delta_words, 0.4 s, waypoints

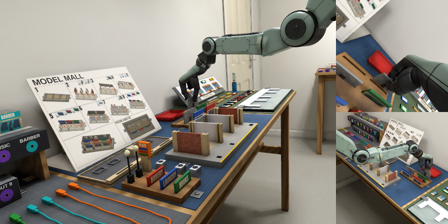R 94 191 1137, 10 97 24, -84 -5 55, 0, tips 20 46 149, 31 66 150, 8 65 151, -13 50 68. Base. Camera 281, -2 21 98, 99 10 0

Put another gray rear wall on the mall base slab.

R right 10 up 52 near 57 tipaway 0 close 1t501515495i499494498m499492496r500502499 B500500500
